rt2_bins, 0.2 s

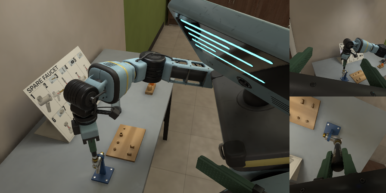R 538 24 217, 0 0 -100, -45 89 0, 21. L 284 326 537, 80 -60 -7, -60 -79 -14, 110. Base. Camera 309 472 795, 10 -78 -62, -99 -14 1

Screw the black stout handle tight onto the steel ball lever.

0 128 128 128 128 128 46 221 128 128 128 128 128 128 0 128 128 128
